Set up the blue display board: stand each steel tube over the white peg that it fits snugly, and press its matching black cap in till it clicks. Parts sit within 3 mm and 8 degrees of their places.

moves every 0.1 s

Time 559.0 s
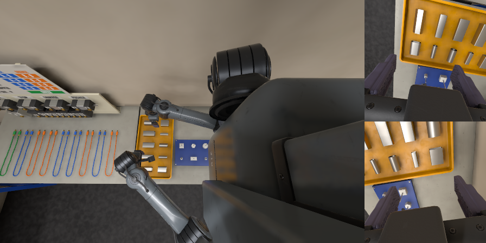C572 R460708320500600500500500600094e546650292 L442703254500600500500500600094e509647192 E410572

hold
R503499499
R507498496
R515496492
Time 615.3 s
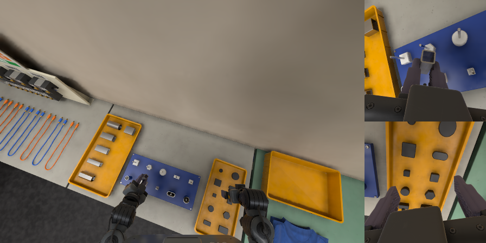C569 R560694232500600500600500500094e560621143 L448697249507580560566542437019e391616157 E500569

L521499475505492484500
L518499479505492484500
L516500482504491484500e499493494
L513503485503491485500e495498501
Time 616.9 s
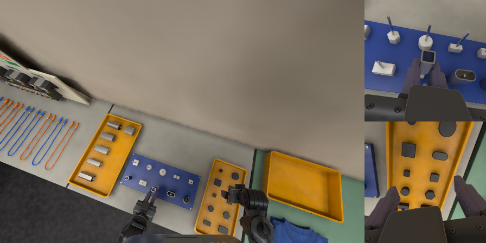C569 R560694232500600500600500500094e560621143 L461708234525562575595500468019e396616152 E500569

L500520500
L500516499
L500511499
L500508499
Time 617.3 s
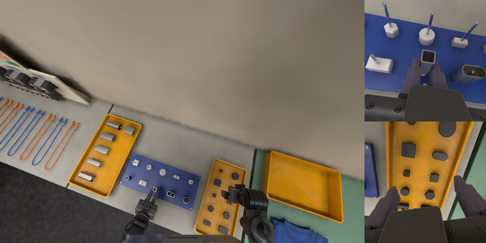C569 R560694232500600500600500500094e560621143 L461715234525562575595500468019e399619153 E500569

L500507501
L500508501
L500508500
L500508499
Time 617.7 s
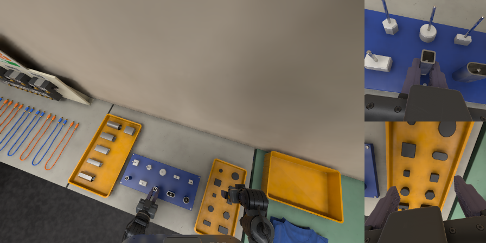C569 R560694232500600500600500500094e560621143 L461718234525562575595500468019e400621154 E500569

L500508499
L500507500
L500505500
hold
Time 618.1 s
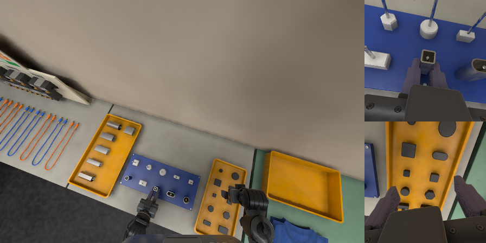C569 R560694232500600500600500500094e560621143 L461722234525562575595500468019e401622155 E500569

hold
hold
L500501500500499500516
hold
L500500500
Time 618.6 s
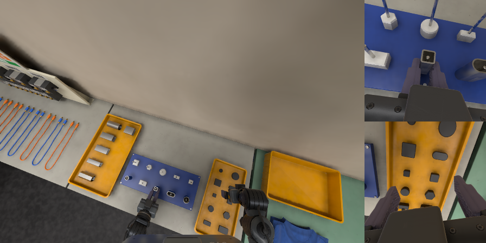C569 R560694232500600500600500500094e560621143 L461722234524562575595500469024e402623155 E500569

hold
hold
hold
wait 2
L500493500500501501500
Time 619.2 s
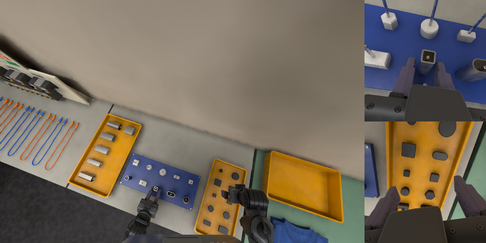C569 R560694232500600500600500500094e560621143 L461722234524562575595500469035e402623155 E500569

L500485500499501502500
L498475500496503507500
L497466501493506512500
L496463504492508514500
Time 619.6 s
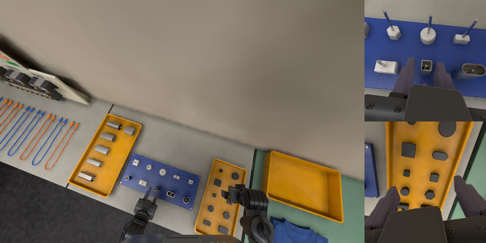C569 R560694232500600500600500500094e560621143 L460709234520570568592510462035e397617153 E500569

L494465508491508514531
L492475513491507514500
L490486517491508514500
L487495522491509514500
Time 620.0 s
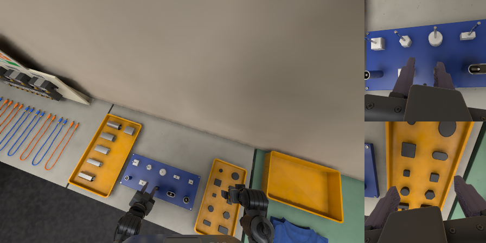C569 R560694232500600500600500500094e560621143 L456700241512583555583523448036e393616154 E500569

L484500526491509514500
L482502531491508514500
L480501535491509514500
L478501539491509513500
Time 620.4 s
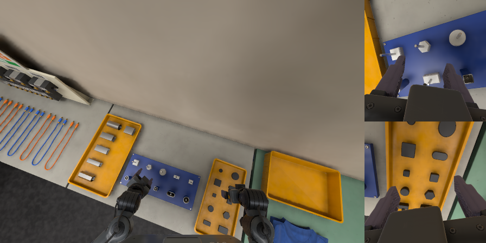C569 R560694232500600500600500500094e560621143 L448700255500591543568531434066e395625164 E500569

L475501542490509513500
L475501544490510513500
L475500545491511512500
L474500545491511512500
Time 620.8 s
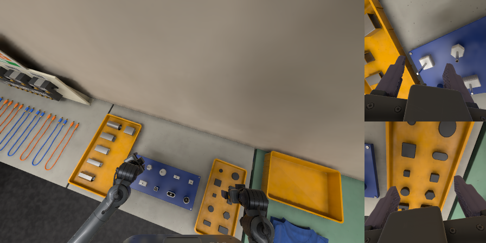C569 R560694232500600500600500500094e560621143 L436701275488595530550532420066e399636179 E500569

L474500545491510512500
L474499546491511512500
L474499545491512512500
L475499544492512512500
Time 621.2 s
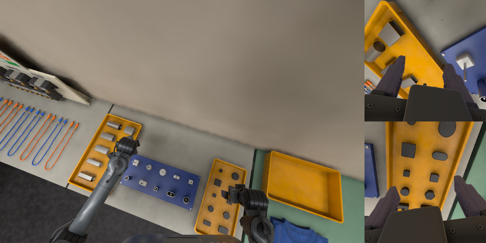C569 R560694232500600500600500500094e560621143 L425701295474595520529527408066e404643197 E500569

L476499543492512512500
L478499539492512512500
L481499535493512511500
L482499531493513511500
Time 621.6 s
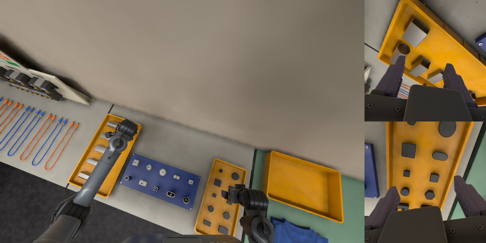C569 R560694232500600500600500500094e560621143 L416700312461591515507519402066e403643218 E500569

L484501527493513511500
L488509523494513511500
L490518518494514511500
L492525514495514511500
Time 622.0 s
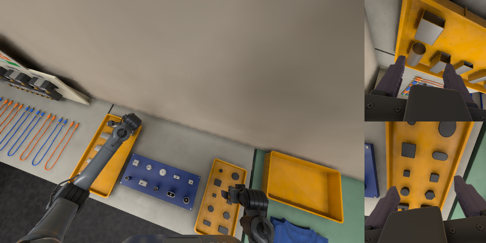C569 R560694232500600500600500500094e560621143 L410706321449584516484508402066e400638232 E500569

L494527510495514510500
L495521506496512508500
L498513503498509506500
L499506501499505503500
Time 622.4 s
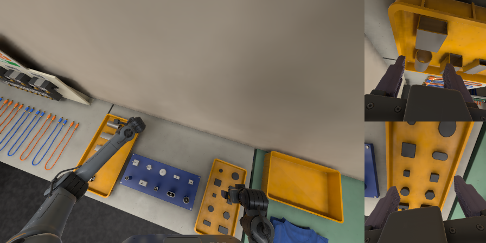C569 R560694232500600500600500500094e560621143 L408714324442579521467501405066e399634241 E500569

L500502500
hold
hold
L500508499500499500497
L500517499499499500497
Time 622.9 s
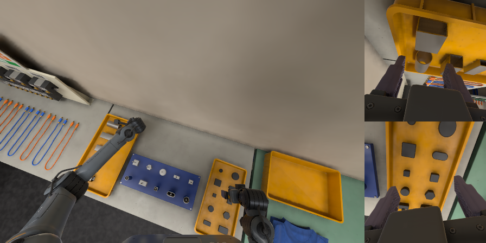C569 R560694232500600500600500500094e560621143 L408716324442579520468500405066e400634241 E500569

L501522499
L501523500
L500518500
L501511500
